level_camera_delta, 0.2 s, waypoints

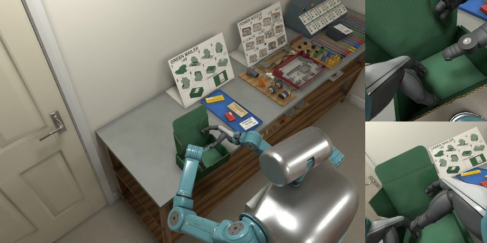R 121 1199 898, -87 44 -21, -23 0 97, 85, tips 15 -4 125, 22 97 125, 4 96 125. L 84 1302 814, 44 90 -8, 61 -36 -71, 73, tips 15 -3 124, 21 -91 125, 4 -90 125. Base. Camera 1336, 0 76 64, 100 0 0

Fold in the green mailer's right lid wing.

R526499480499492490501t500500499i500501501m500502500 L499515496496499497514t500501500i500500500m496475499 B500500500
